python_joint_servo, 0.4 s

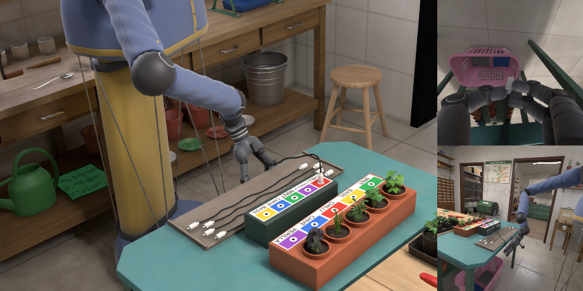R joints 73 43 -124 120 -38 -59 76, 587 -205 708, 47 -2 -88, 27 96 12, 3, tips 0 -17 160, 15 12 161, -15 5 160. Torso joints 795. Base. Camera 1501 -1843 1878, -49 73 -47, 85 52 -7
arm.servo_j([1.267, 0.749, -2.161, 2.092, -0.662, -1.033, 1.318])
arm.gripper.move(0.003)
arm.move_thumb(0.000, -0.017, 0.160)
arm.move_index(0.015, 0.012, 0.161)
arm.move_middle(-0.015, 0.005, 0.160)
torso.move(0.795)
base.move(0.000, 0.000, 0.000)

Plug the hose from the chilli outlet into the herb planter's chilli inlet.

arm.gripper.move(0.024)
arm.move_thumb(0.000, -0.024, 0.158)
arm.move_index(0.015, 0.022, 0.160)
arm.move_middle(-0.015, 0.022, 0.159)
